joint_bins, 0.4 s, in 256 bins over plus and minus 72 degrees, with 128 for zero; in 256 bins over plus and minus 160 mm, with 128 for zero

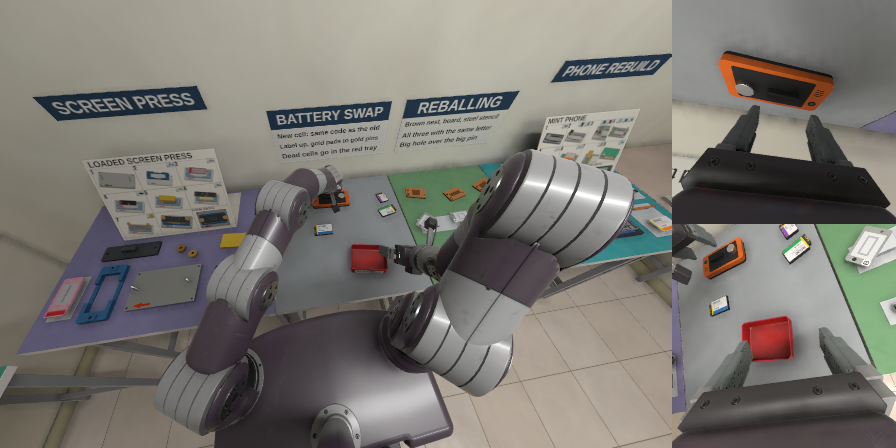R joints 44 -15 41 145 -59 -32 -148, 296 -272 129, 61 6 -79, -17 -97 -20, 94. L joints -33 67 -4 63 -37 27 59, 644 -116 75, 57 -4 -82, 7 100 0, 66. Torso joints 684. Base. Camera 14 -18 730, 57 -12 -81, -21 -98 0

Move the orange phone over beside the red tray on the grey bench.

128 128 128 128 128 128 128 255 128 128 128 128 128 128 128 179 128 128 128 128
